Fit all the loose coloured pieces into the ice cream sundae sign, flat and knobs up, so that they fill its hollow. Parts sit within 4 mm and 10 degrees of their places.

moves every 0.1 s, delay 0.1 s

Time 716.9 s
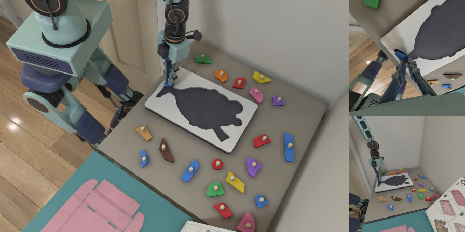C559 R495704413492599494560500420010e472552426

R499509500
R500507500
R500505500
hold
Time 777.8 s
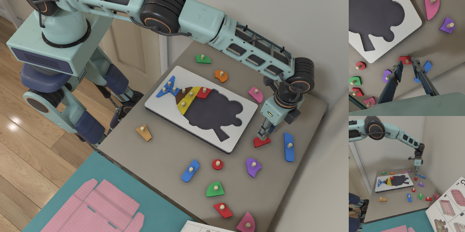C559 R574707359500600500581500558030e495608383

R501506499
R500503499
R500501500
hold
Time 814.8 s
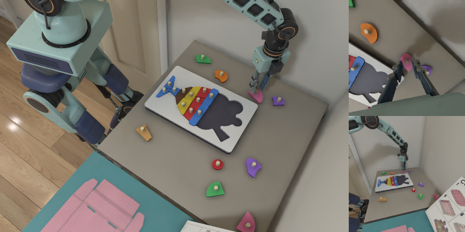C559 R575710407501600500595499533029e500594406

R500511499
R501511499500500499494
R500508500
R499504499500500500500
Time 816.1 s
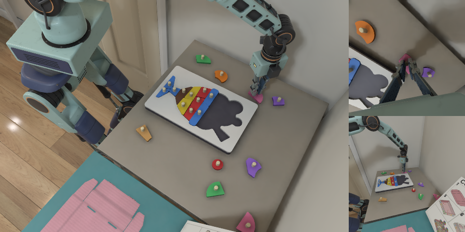C559 R575714407501600500595499533010e500597406

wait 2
R500495500
R500486500
R499475499
R495470499
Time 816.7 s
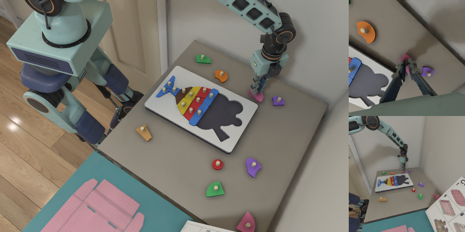C559 R575710407501600500594499533010e499592406

R487474496500498500500
R476483493500497501500e484473489
R464492490500496501500
R455497487500495501500
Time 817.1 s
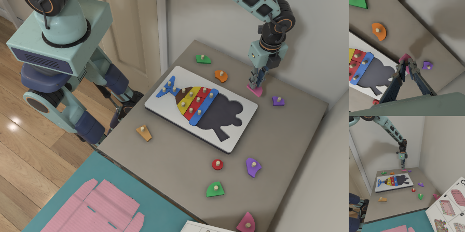C559 R567701405502600500593499536010e492580402

R451500486501495501500
R454502487501495501500
R465505490500496501500
R476508493
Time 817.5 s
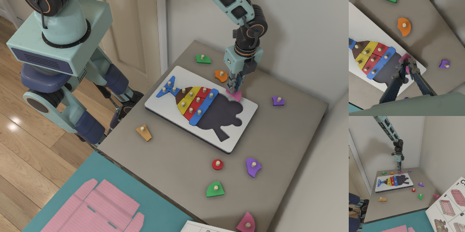C559 R547701399502600500590498543010e483569397

R487510496500499501500
R495511498
R500510500
R501507500
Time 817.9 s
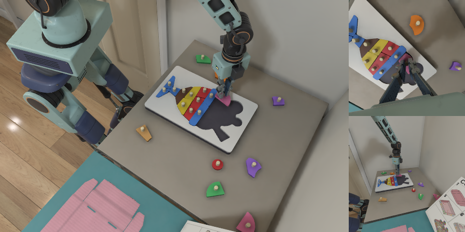C559 R542706398501600500590499544010e484570397

R500504500
R500503500
hold
hold
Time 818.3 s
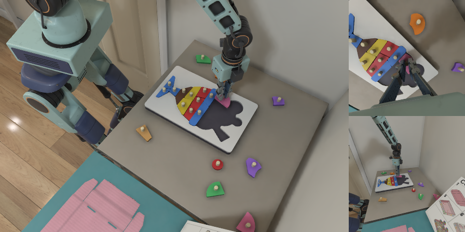C559 R543708398501600500590499544010e484571397

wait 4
R500501500
R500503500
R500505500
R500505500
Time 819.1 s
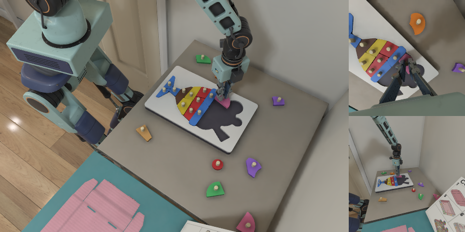C559 R543709398501600500590499544010e485572397

R500504501
R500503501
R500503501
hold
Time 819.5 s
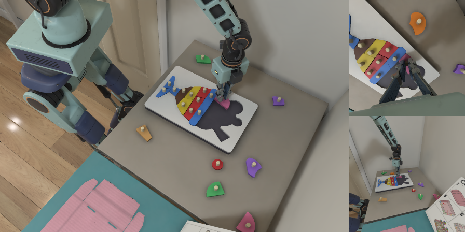C559 R543710398501600500590499544010e486573397

hold
hold
R500500500500500500510
R500500500500500500508
hold
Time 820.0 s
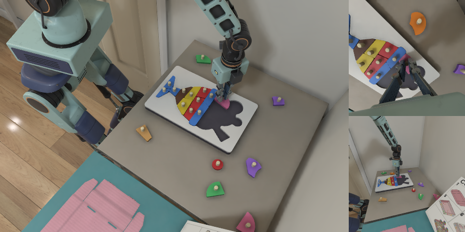C559 R543710398501600500590499544019e486573397

hold
R500498500
R500492500
R500486497500500500511
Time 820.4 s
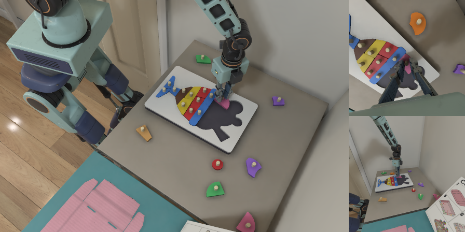C559 R543709398501600500590499544019e485572397

R501484492499500499500
R501488483e492494492
R502494472498500499500e494500487
R504499460497501499500e496504484
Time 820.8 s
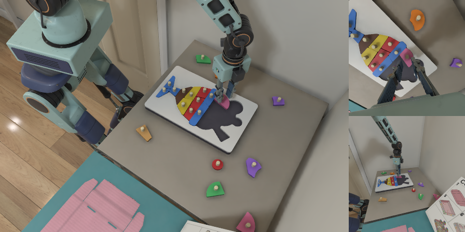C559 R543704391502600498590499544030e482569394

R505500450496501498500
R505500443496501498500
R504501441495501498500
R505501440495502498500
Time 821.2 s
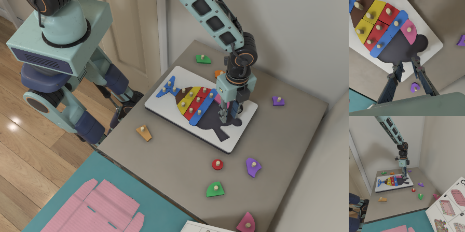C559 R545704367505600492590499543030e480573386

R505500441495501498500
R504500443495501498500
R505499441495501497500
R505500442495501497500e496517479
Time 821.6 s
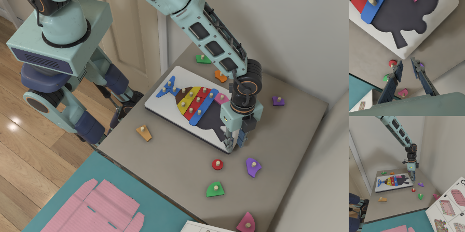C559 R547704338508599485591499541030e479578378

R505500441495501498500e496520479
R506500442495501498500e498522480
R506500441494502497500e498523482
R505501443494501497500
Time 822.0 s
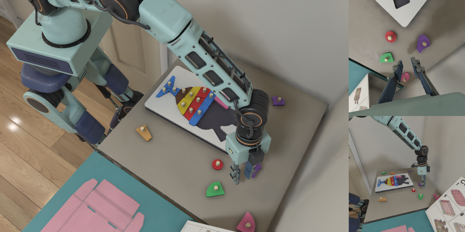C559 R549704316509597479592500539030e478589368

R505500445495501498500
R505501452496501498500
R504504462496501498500
R503507474
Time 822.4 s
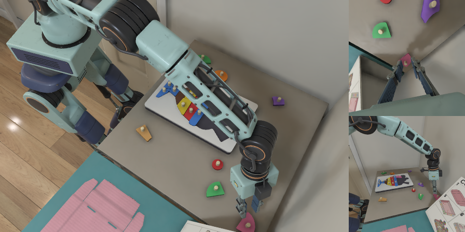C559 R550704295511596473593500538030e478602362

R502508485498500499500
R501509494498500499500
R500508498
R501506500
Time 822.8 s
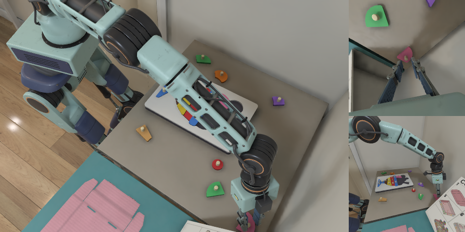C559 R550708291512595471593500537030e478607361

R501504500
hold
hold
hold
R500504501
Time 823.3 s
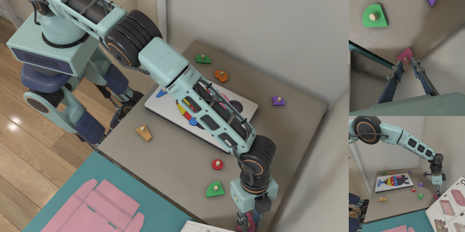C559 R551709291512595471593500537030e479608361

R500507501
R500510501
R500510500500500500494
R500508500
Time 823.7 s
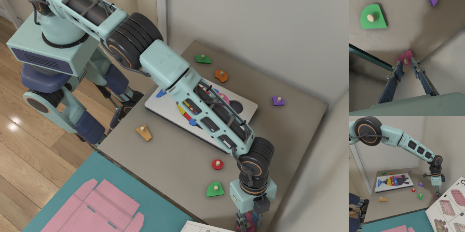C559 R550713291512595471593500537026e479610361

R500505499
hold
hold
R500503500500500500476
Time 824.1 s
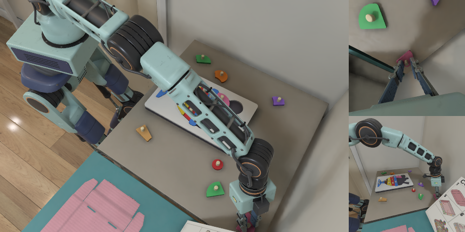C559 R550713291512595471593500537024e479611361

hold
hold
hold
hold
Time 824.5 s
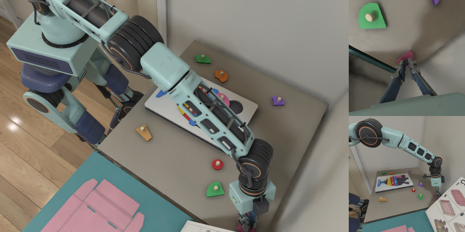C559 R550714291512595471593500537011e479611361

hold
hold
hold
R500495501
R500487501
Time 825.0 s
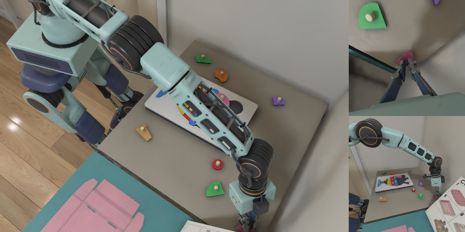C559 R550713291512595471593500537010e479610361

R500475501500501500500
R499470504500502500500
R497474513500507501500
R496483524501512501500
